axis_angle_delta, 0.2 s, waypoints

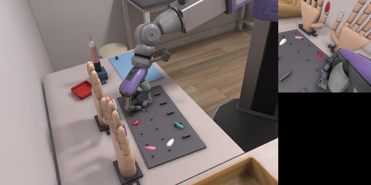R 667 -302 803, 2 27 -96, 92 -39 -9, 0, tips 18 37 104, 19 57 103, 7 33 77, -8 29 70, -17 31 62. Base. Camera 1126 35 1312, -64 -47 -61, -52 85 -11

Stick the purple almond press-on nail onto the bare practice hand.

position: 0.0 -0.1 0.4; thumb: 0.0 0.1 -0.1; index: 0.0 -0.3 -0.2; middle: 0.0 0.0 0.1; ring: -0.1 0.0 0.0; little: 0.0 0.1 0.1
base: 0.0 0.0 0.0
